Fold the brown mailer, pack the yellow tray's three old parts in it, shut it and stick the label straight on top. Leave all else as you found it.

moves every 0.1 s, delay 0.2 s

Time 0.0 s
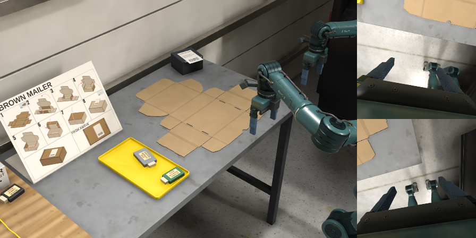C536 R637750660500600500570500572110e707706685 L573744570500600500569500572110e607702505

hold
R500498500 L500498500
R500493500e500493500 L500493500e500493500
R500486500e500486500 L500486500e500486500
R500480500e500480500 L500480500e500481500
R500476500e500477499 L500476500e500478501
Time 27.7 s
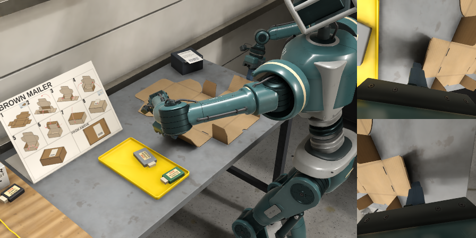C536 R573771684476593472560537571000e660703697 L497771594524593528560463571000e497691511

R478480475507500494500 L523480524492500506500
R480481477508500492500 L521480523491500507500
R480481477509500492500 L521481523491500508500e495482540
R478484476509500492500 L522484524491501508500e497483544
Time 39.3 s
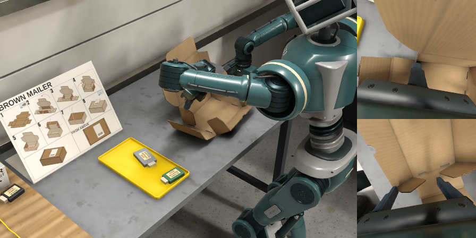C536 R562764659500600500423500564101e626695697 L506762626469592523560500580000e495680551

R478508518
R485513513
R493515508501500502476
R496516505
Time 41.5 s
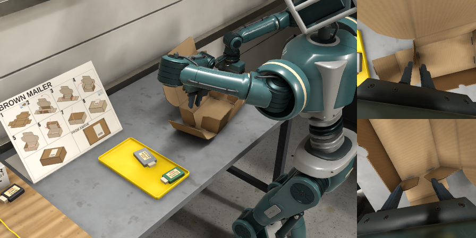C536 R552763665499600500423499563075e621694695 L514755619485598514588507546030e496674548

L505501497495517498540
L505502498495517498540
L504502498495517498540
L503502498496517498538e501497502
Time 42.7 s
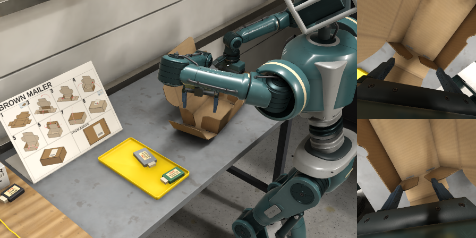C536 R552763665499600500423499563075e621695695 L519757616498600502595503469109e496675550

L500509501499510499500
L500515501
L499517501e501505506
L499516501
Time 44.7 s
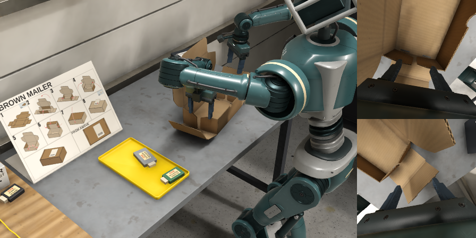C536 R559750688490599506467491594080e640688700 L520764616500600501588501452073e496678552

R504500517498518501500
R505501517498518501500
R505501516498518500500
R505501517498518500500
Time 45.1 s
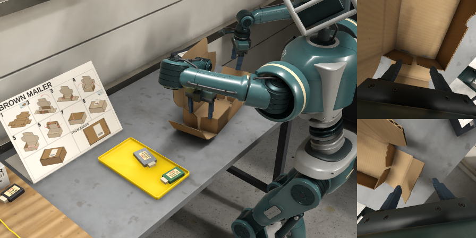C536 R562750696490599506497494600080e643689700 L520764616500600500588500452073e496679552

R505501517498518501500
R506502517498518501500
R505502516498518501500
R505502516498518500500
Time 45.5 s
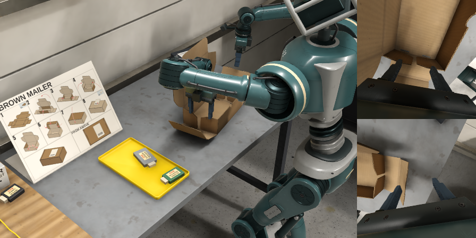C536 R564751703490599506521496598080e645690700 L520764616500600500588500452073e496679552

R505501516498517500500
R504501513499514501500
R502501509499510501500
R501501505
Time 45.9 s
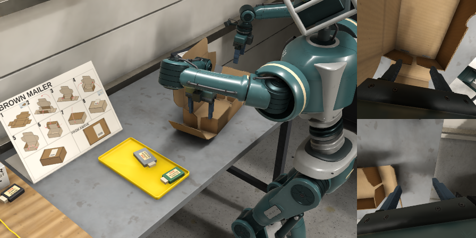C536 R566751709491599505546499589080e647690700 L520764616500600500588500452073e496679552

R500500502500501500500
hold
hold
R499501500
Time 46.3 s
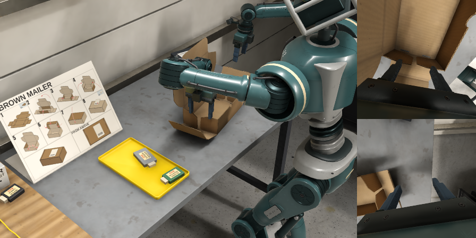C536 R567751711491599505551500586080e647690700 L520764616500600500588500452073e496679552

hold
R499502500
R499502499
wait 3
R500510500497501502500
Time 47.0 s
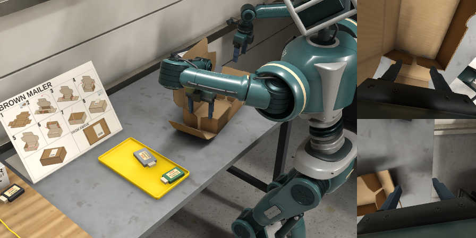C536 R567751711491599505551500586080e647691700 L520764616500600500588500452073e496679552

R500520499493501504500
R500527499493501505500
R498526497496500506500
R496516493500500507500
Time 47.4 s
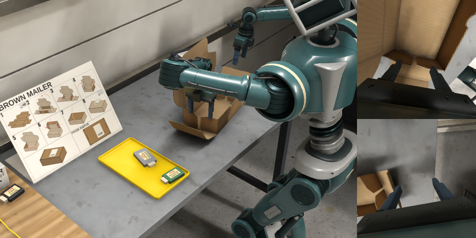C536 R567760710485599498552510585080e649694699 L520764616500600500588500452073e496679552

R493503489503501508500
R489497484505502508500
R486497480505501508500
R484495477504500505500
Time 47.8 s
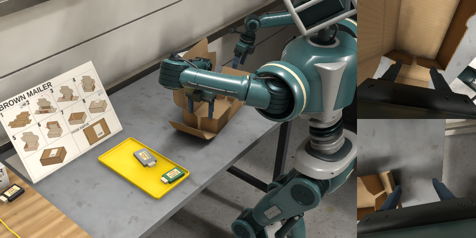C536 R564762705475597502552512585080e653696699 L520764616500600500588500452073e496679552

R484493476504500501500
R484491476504500498500e481494502
R485491477504500497500
R485491478504500497500
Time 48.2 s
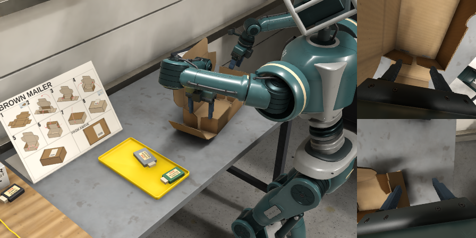C536 R558758695472596508552508585080e648696699 L520764616500600500588500452073e496679552

R485493477503500498500
R484495477503500498500
R484496476503500498500
R483500476
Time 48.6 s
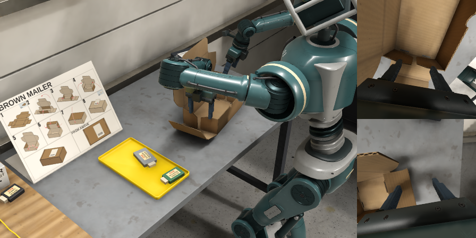C536 R552755685475596513552502586080e638694699 L520764616500600500588500452073e496679552

R484504477
R485510479e477503495
R487516481
R489522485
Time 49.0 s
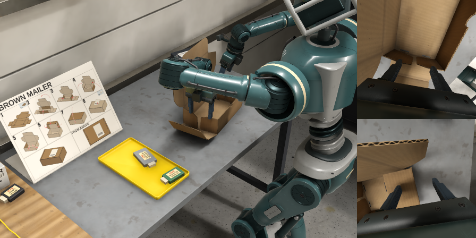C536 R546756675476596515552500586080e628695697 L520764616500600500588500452073e496679552

R493527490
R496525495
R499521498501500501484
R500518501503500502500
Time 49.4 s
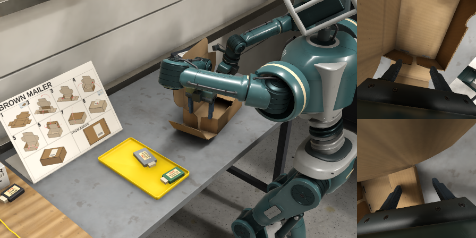C536 R543766670476596514552500585080e623700695 L520764616500600500588500452073e496679552

R501518502504500503474
R501516503505500504500
R502516504506500503478
R502515505506500503500
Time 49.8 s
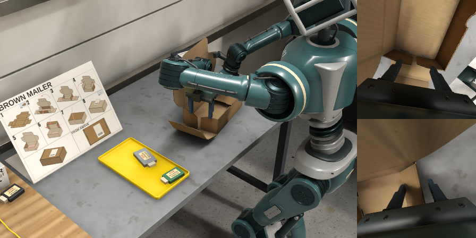C536 R543773670471594519552498585050e624704695 L520764616500600500588500452073e496679552

R502514505505500503483e503504500
R503512506505500502500
R503509505505500502472
hold
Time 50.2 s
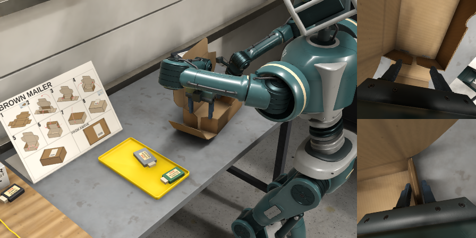C536 R543777671465590526552495586025e625706694 L520764616500600500588500452073e496679552

hold
hold
hold
R502504503504501497500
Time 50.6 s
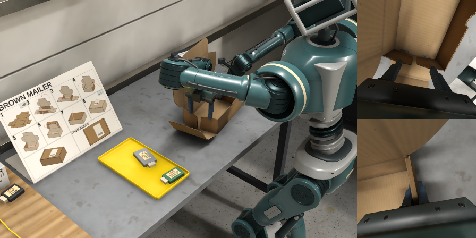C536 R543778671462589525551498586009e626707695 L520764616500600500588500452073e496679552

hold
hold
hold
R503506506505501497510
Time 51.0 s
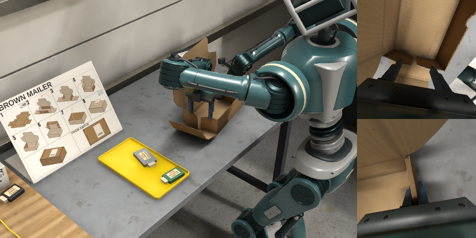C536 R543778671462589525551498586009e627707695 L520764616500600500588500452073e496679552

R504510508505501497508
R502518508504502498500
R500525507501501499500
R499524506
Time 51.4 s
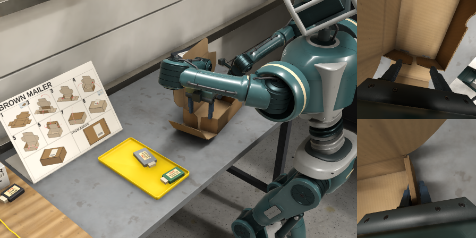C536 R544779672463589527551495586017e626708694 L520764616500600501588500452073e496679552

R499522507
hold
R498520507 L500508498
R498516506 L500498496
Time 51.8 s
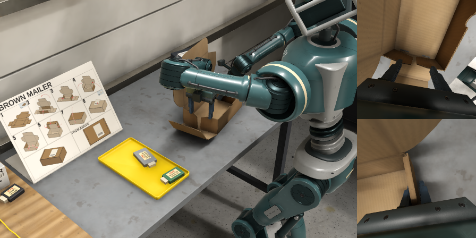C536 R544780671465590525551496586017e626708694 L521764616500600501588500452073e496679552

R498512504 L499487493500498501500
R498511504 L493480491502491502500
L488480488502486502500
L485486486502483502500
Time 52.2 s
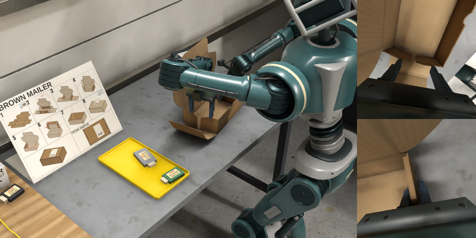C536 R544780671465590526551495586017e626708694 L520759613499600501590501457073e495677547

R498512504502501502500 L485491487503482502507
L485494487503483503500e500493480
L485495488502483502500
R499512504 L485496488502482502500
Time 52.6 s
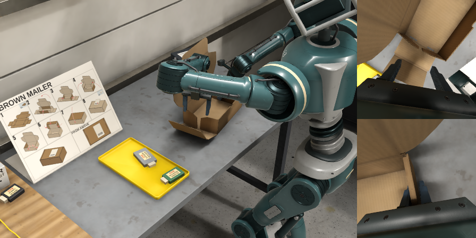C536 R544780671464590526551495586017e626708694 L514754607495600505598506481080e495674537

L485497487502482501500
L485498487501483501500
L486498487501483500500
L486499488501482499500
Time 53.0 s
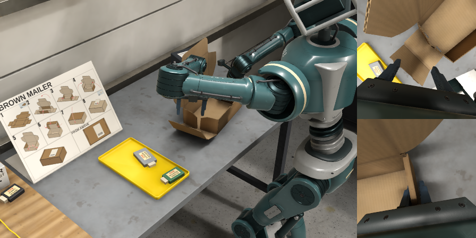C536 R544780671464590526551495586017e626708694 L508752601491599506599509508080e495673529

L486501488500482499500
L486502488500482498500
L487502488500483498500e502501485
L487502488500483498500e503499488
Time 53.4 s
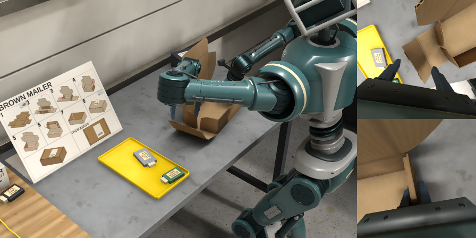C536 R544780671464590526551495586017e626708694 L503752595491599505594507534080e496675522

L486502489500482498500
L485501488501482498500
L486501488501483498500
L487502488500483498500
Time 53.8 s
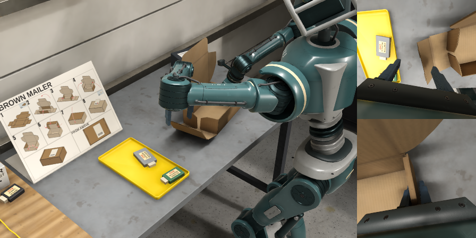C536 R544780671464590526551495586017e626708694 L497752589493600504582504558080e497675516

L487502488500482498500
L486502488500482498500
L486502489500483498500
L489502491500487498500
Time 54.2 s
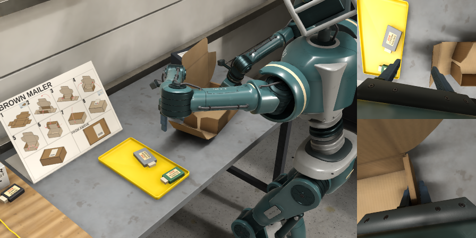C536 R544780671464590526551495586017e626708694 L492752583494600503564501577080e499677510

L493501494500491499500
L496501498
L498501501500499500500
hold
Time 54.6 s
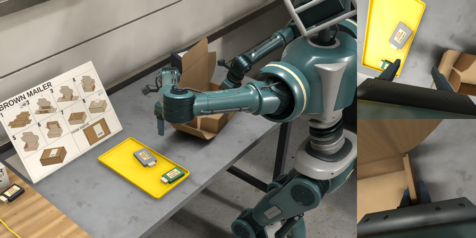C536 R544780671464590526551495586017e626708694 L489752580496600503552500585080e500678507

L499501501
hold
hold
L499501502
hold
L499502502
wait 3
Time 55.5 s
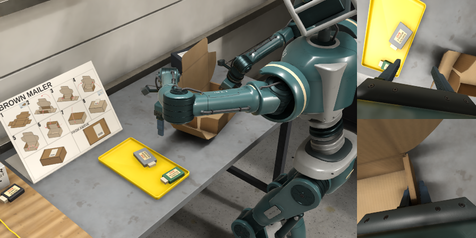C536 R544780671464590526551495586017e626708694 L489753580496600503552500585080e499678507

L499510501503500498500
L499520501507499496500
L500527501508499496500e502509493
L501527503507500498500
L503516508506500503500
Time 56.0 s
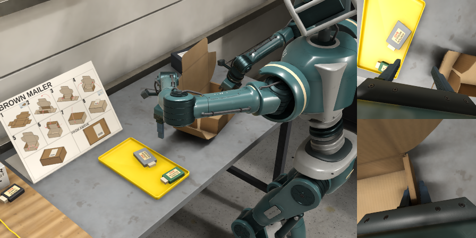C536 R544780671464590526552495586017e626708694 L489758580499600510551492586080e500681504

L506504513506499506500
L511495520506498509500
L514494524506498511500
L515493526504499509500
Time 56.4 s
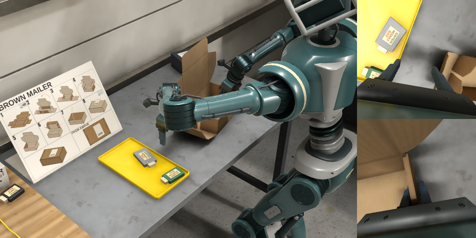C536 R544780671464590526552495586017e626708694 L491763584494598519551487585080e500682505

L515492526501500506500
L515491526498500504500e491490532
L515490526497500502500e493487538
L515491526496500502500
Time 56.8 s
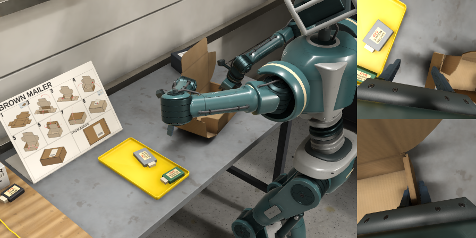C536 R544780671464590526552495586017e626708694 L498759594481596523551490585080e497680515

L515492526495500502500
L515494527496500502500
L515496527497500502500
L515500527498500501500
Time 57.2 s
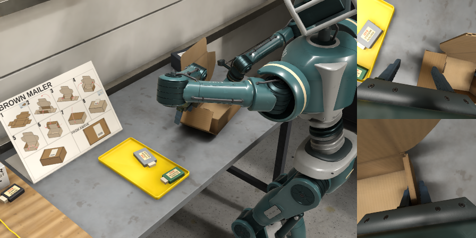C536 R544780671464590526552495586017e626708694 L504755605478596517551497586080e494676532

L515505526
L513511524e503503530
L512516521e504505528
L508522516
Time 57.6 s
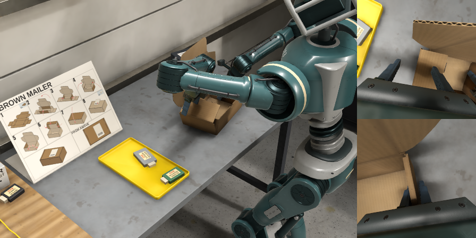C536 R544780671464590527552495586017e626708694 L511755616476596515551500586080e495676546

L505527511
L502525506500501500500
L500521503500501502484
L499518501501500504500
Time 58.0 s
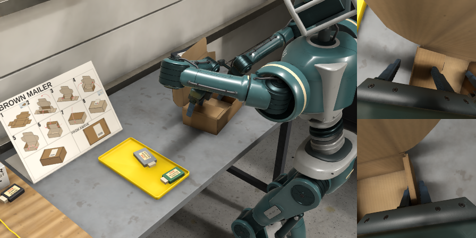C536 R544780671464590526552495586017e626708694 L514764622476596515551499586080e496681554

L499518499501500505470
L498518498501500506500
L498517498500500506474
L497515498500500506500e502505508
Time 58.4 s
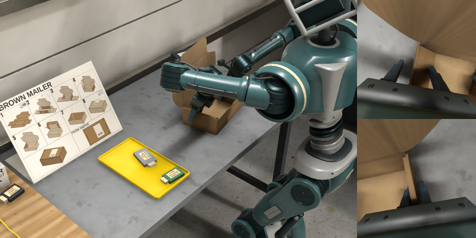C536 R544780671464590526552495586017e626708694 L515771622470594517551501586058e496686557

L496515497500500506480
L496513496500500506500
L496510495499500505472
L497506497499500503500
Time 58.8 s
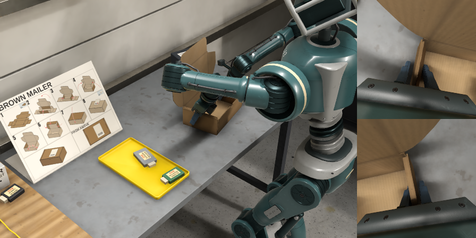C536 R544780672464590526552495586017e626708694 L514776622462591519552504586025e497688560

hold
hold
L496504497
hold
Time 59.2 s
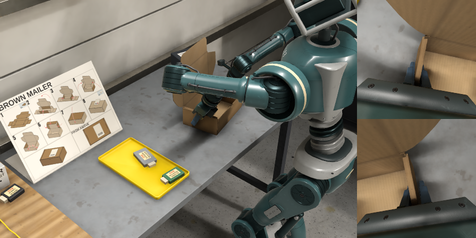C536 R544780671464590526552495586017e626708694 L514777622460589522552503585009e497689559

hold
L495507495495499503510
L493511493496499503509
L492520494
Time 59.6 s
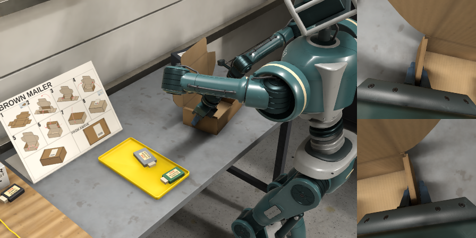C536 R544780671464590526552495586017e626708694 L514777622460589522552502585009e497689559

L491528495497499502500
L491530495
hold
hold
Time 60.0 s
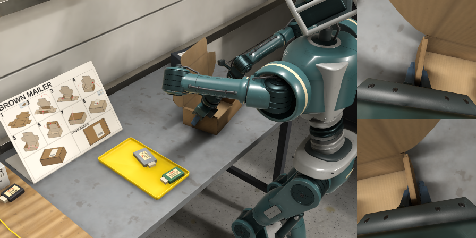C536 R544780672464589526552495586017e625708694 L514780621461589522552501585017e497691559

R499511503501500501519 L491517498499499503518
R498503500499500500500 L493505500500499501500e500500500
R497492497496500499500 L496490502501499498500e498489496
R498472497493500496500e501496501 L499470501500500494500e496477488
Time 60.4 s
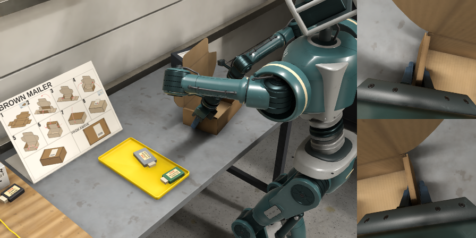C536 R544780671464590526551496586026e626708694 L515780621463591519552503585023e497690559

R504454496492500492500e498471506 L506453498497500490500e495469482
R512449494492500489500 L510448493494500488500e498467482
R517452494492501489500 L511453488493499488540
R527466498493503490500 L502470475496493491540
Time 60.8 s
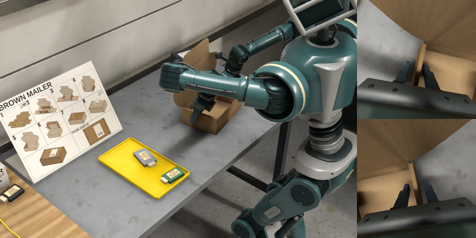C536 R545766670473595517552500586036e625698696 L515766620474595516551500586036e496679552

R536479504494505492500 L491487462499486495540
R541486507495506493500 L484496456500483496540
R541486507495507493500 L482497457500482496540e499501452
R542486508495507493500 L481498460499482496540e502500455
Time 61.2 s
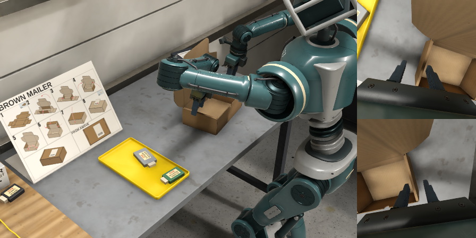C536 R557753670487599508556501583036e635693699 L515755608483598509539498592061e494676536

R540487508495506493500 L479500464499482496536e504503458
R532490506496505494500 L475500470499482497500e505505462
R521493504497504496500 L471501475500482497500e506505469
R511497502 L468502480500482497500
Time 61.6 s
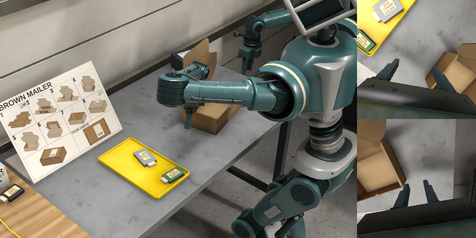C536 R575747674497600502563500577036e648690700 L506754591488599505513497599097e496677518

L466502483500482497500
L466502485499482496500
R500501500 L466502485500482496500
L466502485500482497500
